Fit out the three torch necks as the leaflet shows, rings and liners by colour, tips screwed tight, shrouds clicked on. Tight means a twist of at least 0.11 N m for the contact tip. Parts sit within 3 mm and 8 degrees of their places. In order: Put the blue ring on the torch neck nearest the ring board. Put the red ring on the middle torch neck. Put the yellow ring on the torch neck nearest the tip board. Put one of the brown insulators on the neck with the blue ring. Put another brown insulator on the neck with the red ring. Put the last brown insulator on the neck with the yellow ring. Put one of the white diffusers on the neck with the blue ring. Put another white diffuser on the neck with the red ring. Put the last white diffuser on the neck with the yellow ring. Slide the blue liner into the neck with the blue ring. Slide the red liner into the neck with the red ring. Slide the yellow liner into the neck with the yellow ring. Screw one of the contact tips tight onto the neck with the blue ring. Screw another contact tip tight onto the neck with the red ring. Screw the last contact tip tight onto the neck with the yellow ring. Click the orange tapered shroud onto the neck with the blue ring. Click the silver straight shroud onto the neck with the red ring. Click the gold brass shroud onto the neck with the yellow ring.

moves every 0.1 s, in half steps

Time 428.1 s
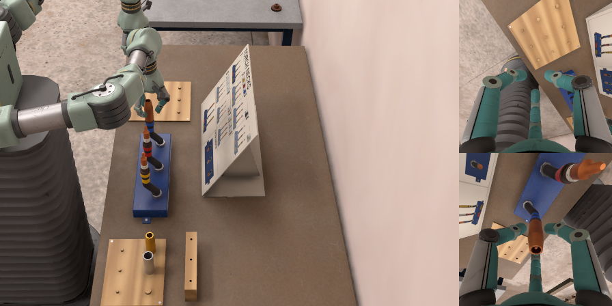C546 R452796582499600501400499496036t500474646i522513646m478513646e438733513 L437784639500600500600500504035t500526646i522487646m478487646e387732687

R496456496
R498434490
R499428480
R500442456
R503462428
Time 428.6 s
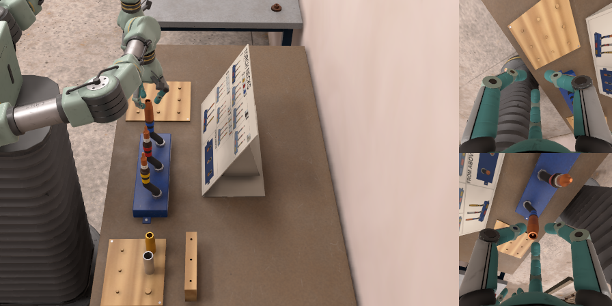C546 R453784578499600501400499496036t500474647i522513646m478513646e437725510 L437784639500600500600500504035t500526646i522487646m478487646e387732687

R506480400
R509490380
R507496368
R507498364
R507498364
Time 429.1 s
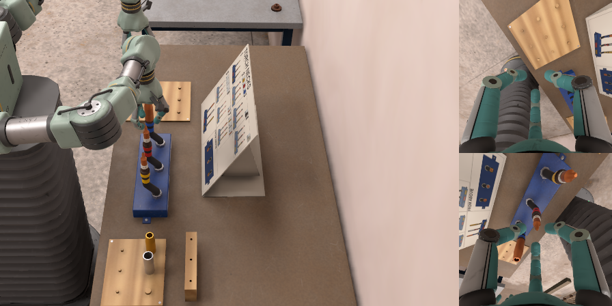C546 R455783553499600501400499496036t500474647i522513646m478513646e437723487 L437784638500600500600500504035t500526646i522487646m478487646e387733687

R507498364
R507498364498500498500
R507498364
R507502366
R509510366
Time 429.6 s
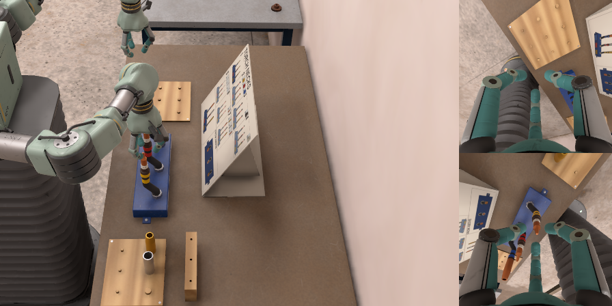C546 R457783527500600501400500496036t500474647i522513646m478513646e429723462 L437784639500600500600500504035t500526646i522487646m478487646e387733687

R509526370
R507544374
R506560382
R506572388
R506578392
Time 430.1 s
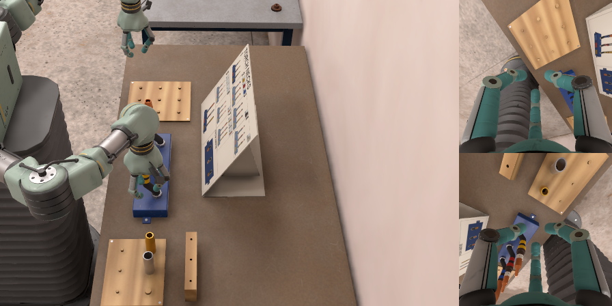C546 R459794499499600500400500496036t500474647i522513646m478513646e419729443 L437784639500600500600500504035t500526646i522487646m478487646e387733687

R506580392
R506580392
R506578394
R506574398
R503568408
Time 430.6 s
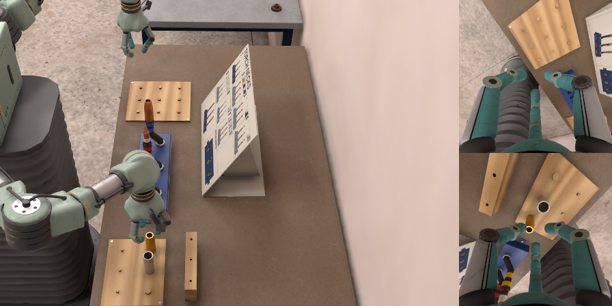C546 R461811477499600500400499496036t500474647i522513646m478513646e410739431 L437784638500600500600500504035t500526646i522487646m478487646e387733687

R503560432
R500548456
R499530480
R498514492
hold
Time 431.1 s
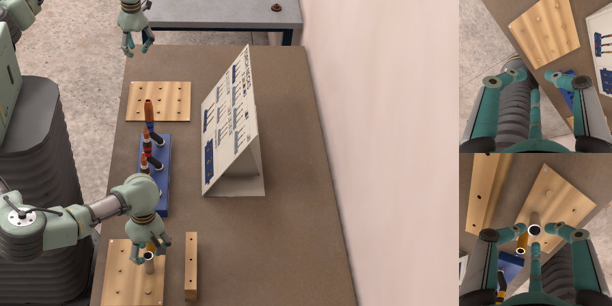C546 R461820470500600500400500496036t500474647i522513646m478513646e407744428 L437784638500600500600500504035t500526646i522487646m478487646e387733687

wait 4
R498496502
R498496504
hold
hold
hold
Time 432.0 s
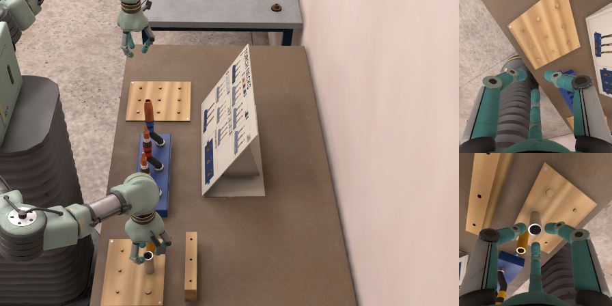C546 R461820470500600500400500496036t500474647i522513646m478513646e407744428 L437784638500600500600500504035t500526646i522487646m478487646e387733687

R500512500
R500528500
R500542500
R498550500
R498548500
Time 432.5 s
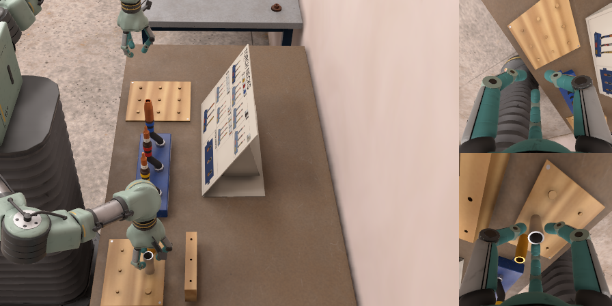C546 R461827470499600500400499496036t500474647i522513646m478513646e408747429 L437784638500600500600500504035t500526646i522487646m478487646e387733687

R498542498
R498526498500500498500
R498512500
hold
hold
hold
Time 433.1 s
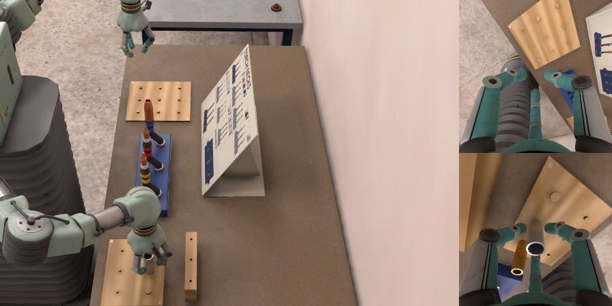C546 R462832470500600500400500496036t500474647i522513646m478513646e408750429 L437784638500600500600500504035t500526646i522487646m478487646e387733687

Rt500504500i497498500m503498500
Rt500505500m504497500
Rt500505500i496498500
Rt500505500i496498500m504497500
Rt500505500i496498500m504498500
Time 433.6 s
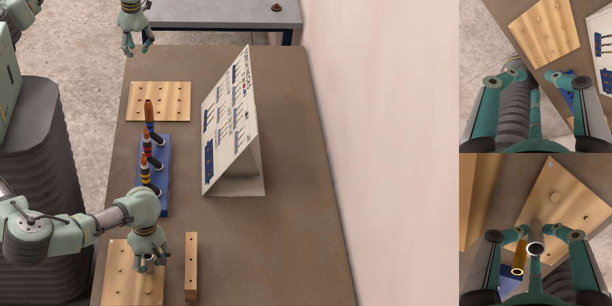C546 R461832470500600500400500496026t500480647i519511646m482511646e408750429 L437784638500600500600500504035t500526646i522487646m478487646e387733687

Ri496498500m504498500
Rt500503498i496497498m504498498
Rt500509495i489493494m511493494
Rt500514493i483490490m517490490
Rt500514493i483490490m517490490
Ri483490490m518490490
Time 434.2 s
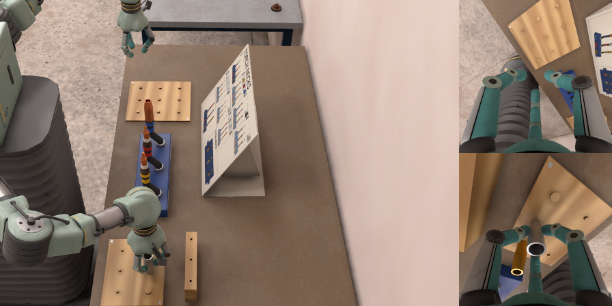C546 R461832470500600500400500496021t500482646i517510646m483509646e408750429 L437784638500600500600500504035t500526646i522487646m478487646e387733687

Rm518491490
Ri482490490
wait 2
R498480500
R498460502
R495436514
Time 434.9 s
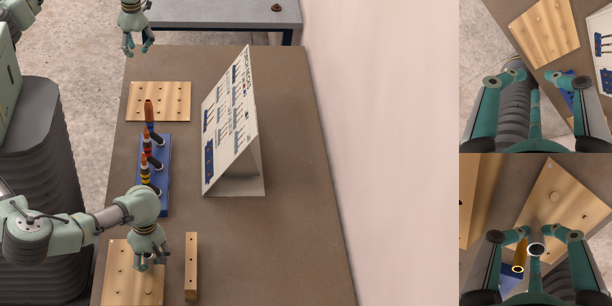C546 R462830470500600500400500496021t500483646i517510646m483509646e408749429 L437784638500600500600500504035t500526646i522487646m478487646e387733687

R493422528
R492410552
R491402570
R491396582
R491394586
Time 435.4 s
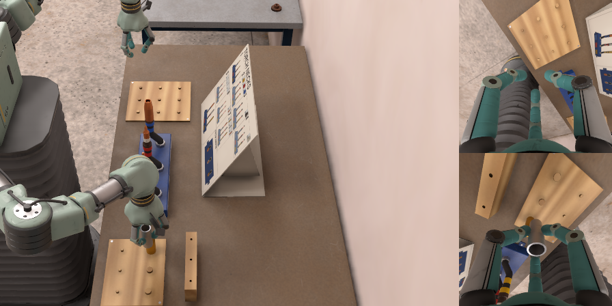C546 R461814479501600500400501496021t500483646i517510646m483509646e411741432 L437784638500600500600500504035t500526646i522487646m478487646e387733687

R489394586
R489394588
R489394586
R489394588
R489398590
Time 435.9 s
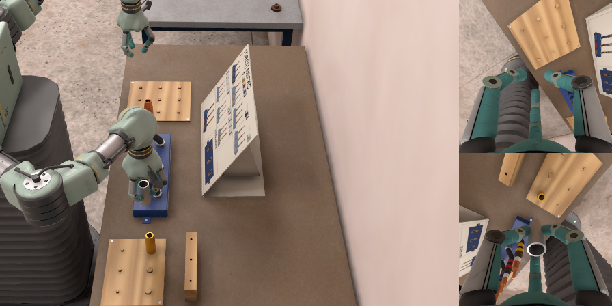C546 R459790499501600500400501496021t500483646i517510646m483509646e418729441 L437784638500600500600500504035t500526646i522487646m478487646e387733687

R488402594m519492490
R488420604
R488438614
R485462624
R485480630
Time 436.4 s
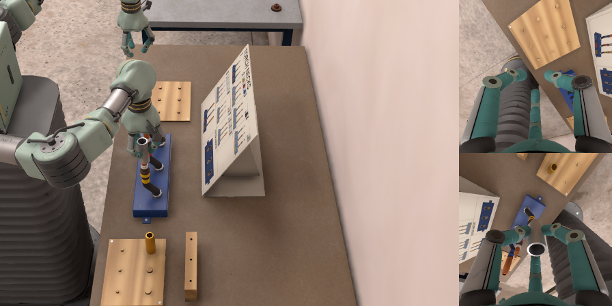C546 R457774522500600500400500496021t500483646i517510646m484509646e426719458 L437784639500600500600500504035t500526646i522487646m478487646e387733687

R485490632
R485494632
R485498624
R486504610
R489522582
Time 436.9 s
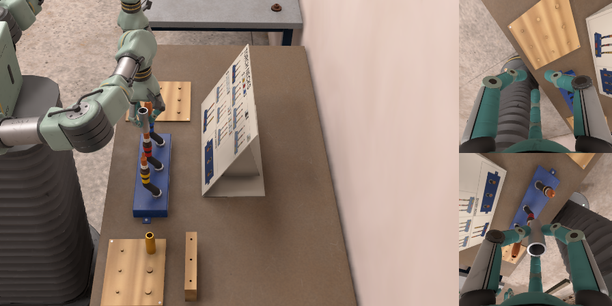C546 R454774549500600500400500496021t500483646i517510646m484510646e434718481 L437784639500600500600500504035t500526646i522487646m478487646e387733687

R492540554i481491490
R495552528
R498548510
R496534502
hold
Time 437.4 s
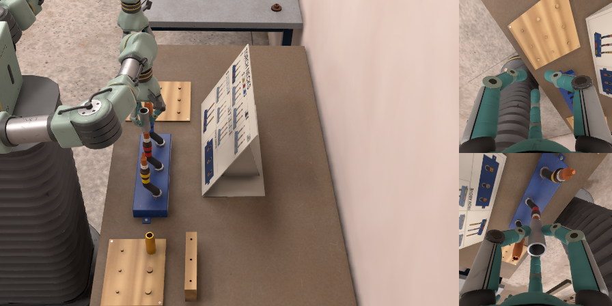C546 R453783556500600500400500496021t500483646i517510646m484510646e437724488 L437784639500600500600500504035t500526646i522487646m478487646e387733687

hold
hold
hold
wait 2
R498496496
R498496494
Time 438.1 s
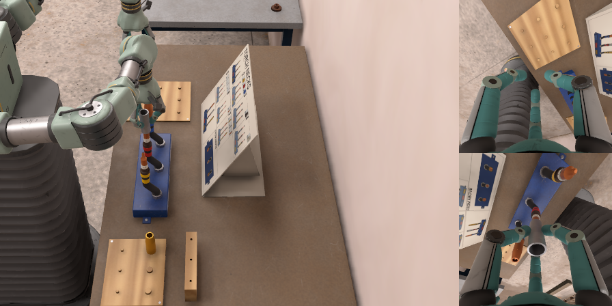C546 R453784556500600500400500496021t500483646i517510646m484510646e437724487 L437784639500600500600500504035t500526646i522487646m478487646e387733687

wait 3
Rt500512494i481491489
hold
hold
R498500498500500502500
R498504500
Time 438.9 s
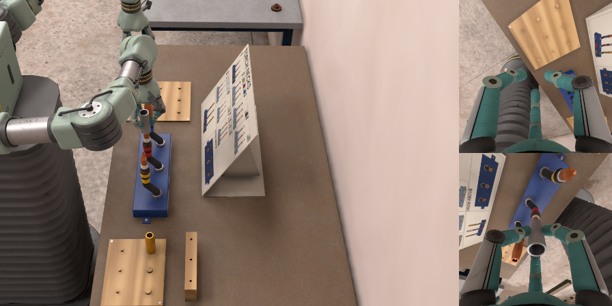C546 R453784556500600500400500496021t500483646i517510646m484509646e437724487 L437784639500600500600500504035t500526646i522487646m478487646e387733687

R498508500500500504500
R498510500500500504500
R498512500
R498512498
R498512498
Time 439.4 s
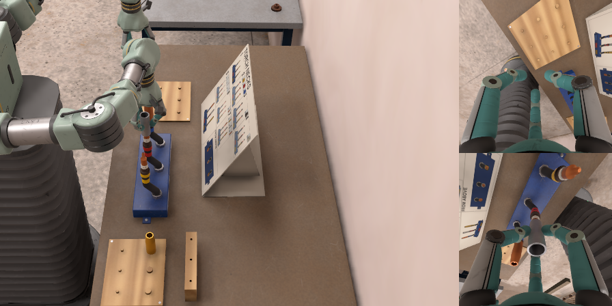C546 R453787556498600500400498496021t500483646i517510646m484509646e437726488 L437784639500600500600500504035t500526646i522487646m478487646e387733687

R498512498500506500500
R498512498500512500500
R498510498500528500500
R498508498500544500500
R498506496500564500500
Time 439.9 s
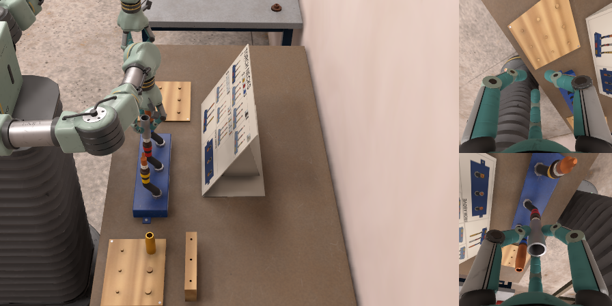C546 R454789556497600500401497514021t500483646i517510646m484509646e438729488 L437784639500600500600500504035t500526646i522487646m478487646e387733687

R498506496500580498500t500511495m520492489
R498504496500590498500
R496502496500594500500
R496502496502590500500
R496504496500582500500
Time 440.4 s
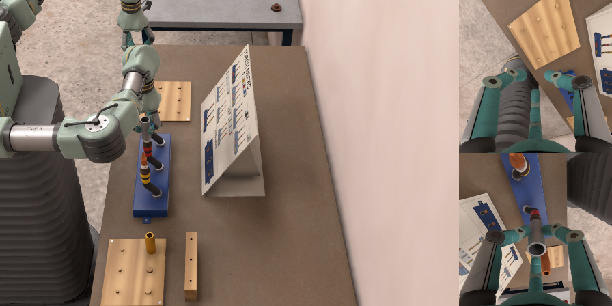C546 R453791556498600502429498570021t500483646i517510646m484510646e439733486 L437784639500600500600500504035t500526646i522487646m478487646e387733687

R498506496500558500500
R498508498500528500500
R498508498500490500500
R498508500500458500500
R498506500500432500500
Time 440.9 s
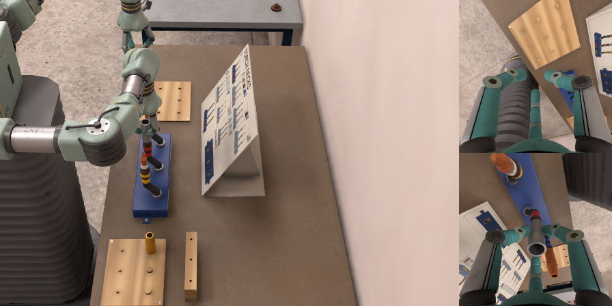C546 R454793556498600502432498573021t500483646i517510646m484510646e439736486 L437784639500600500600500504035t500526646i522487646m478487646e387733687

R498504500500416500500
R498502500500410500500
R498502500502410500500
R498504500502418500500
R498504498502426498500
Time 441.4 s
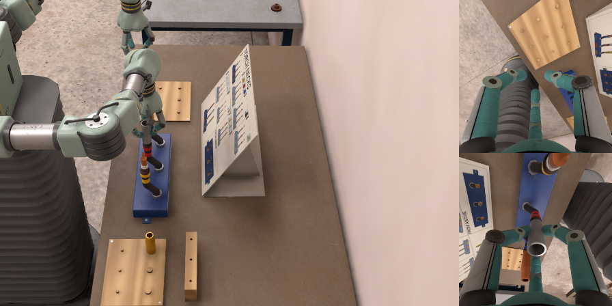C546 R454794556497600501402497520021t500483646i517510646m484510646e439733487 L437784639500600500600500504035t500526646i522487646m478487646e387733687

R496506498500442498500
R496508498500460500500
R496510498500478500500
R498510498500490500500
R498510498
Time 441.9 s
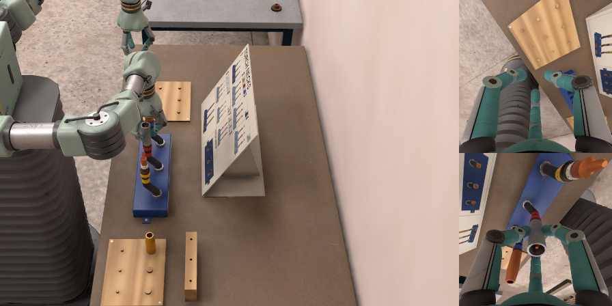C546 R453796556498600500400498496021t500483646i517510646m484510646e439732488 L437784639500600500600500504035t500526646i522487646m478487646e387733687

R498512498
R498514498
R498518498
hold
hold
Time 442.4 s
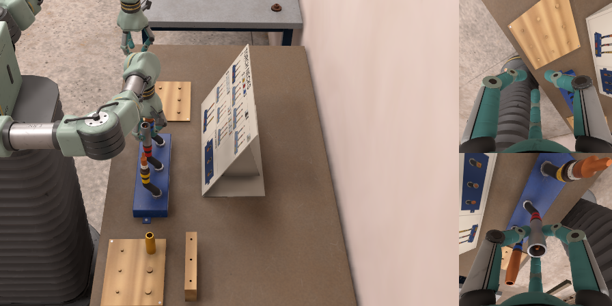C546 R454797557498600500400498496021t500483645i517511645m485510645e439733488 L437784639500600500600500504035t500526646i522487646m478487646e387733687

R498510496m518492491
R498506496
R498502496
R496496496
R496492496
R496490496
hold
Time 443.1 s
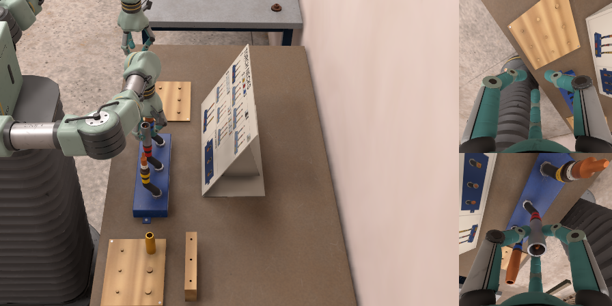C546 R454796556498600500400498496021t500483646i517510645m484510646e439732488 L437784639500600500600500504035t500526646i522487646m478487646e387733687

R498490498i480490489m519491489
hold
hold
R496496498
hold
hold
hold
R498496498
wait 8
R498498498t500507497i488494494m512495494
Rt500501499i498499499m502499499
Rt500499500i501501500m499501500
Rt500497500i502501500m498501500
Rt500496500i503501500m497502500
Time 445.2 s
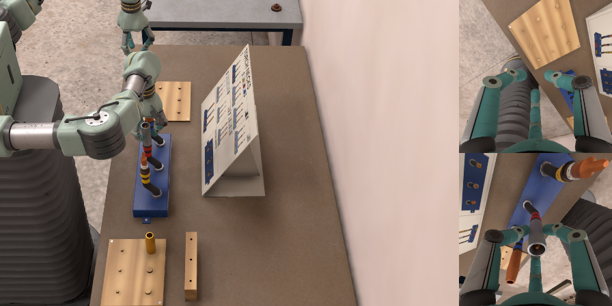C546 R454796556498600500400498496026t500480646i519512646m482511646e439732488 L437784639500600500600500504035t500526646i522487646m478487646e387733687

Rt500494500i504502500m496502500
Rm496502500
Rt500496501
R496490498i501500501
R496472498
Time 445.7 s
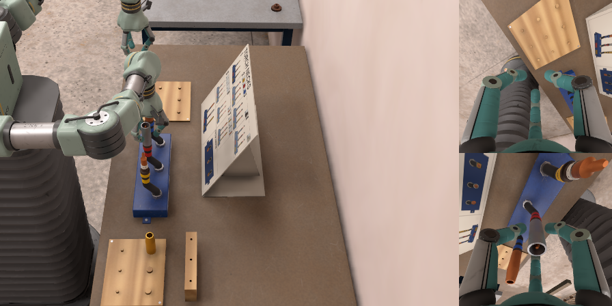C546 R453796556498600500400498496036t500474647i523513646m478513646e439732488 L437784639500600500600500504035t500526646i522487646m478487646e387733687

R498450494
R498432490
R499432476
R502446454
R505466428
